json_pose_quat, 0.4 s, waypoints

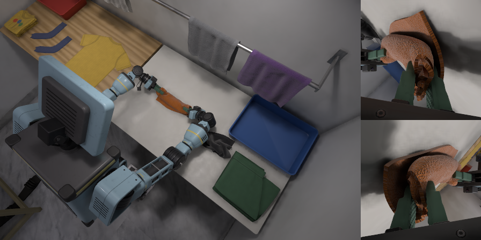R 628 -143 39, 7 87 -49, -71 39 58, 15. L 630 60 39, 8 -86 -50, 71 40 -57, 15. Base. Camera 213 -483 1267, 25 25 -94, 61 -79 -5
{"right": {"position": [0.628, -0.143, 0.039], "rotation": [0.224, -0.320, 0.802, 0.452], "gripper": 0.015}, "left": {"position": [0.630, 0.060, 0.039], "rotation": [0.226, 0.317, 0.806, -0.445], "gripper": 0.015}, "base": [0.000, 0.000, 0.000]}

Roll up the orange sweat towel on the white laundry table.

{"right": {"position": [0.623, -0.146, 0.037], "rotation": [0.290, -0.456, 0.737, 0.406], "gripper": 0.010}, "left": {"position": [0.626, 0.063, 0.038], "rotation": [0.292, 0.455, 0.742, -0.397], "gripper": 0.010}}
